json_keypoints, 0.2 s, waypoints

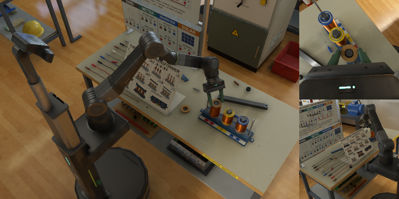R 536 -464 148, -27 -48 -84, -87 49 0, 58. Base. Camera -434 -912 1437, 45 45 -77, 66 -75 -5
{"arm": {"points": [568.7, -407.0, 248.7, 570.1, -483.6, 148.5, 502.6, -445.3, 148.4]}, "base": [0.0, 0.0, 0.000]}

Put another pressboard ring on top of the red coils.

{"arm": {"points": [568.7, -406.9, 244.6, 564.9, -480.6, 144.4, 507.8, -448.2, 144.3]}}
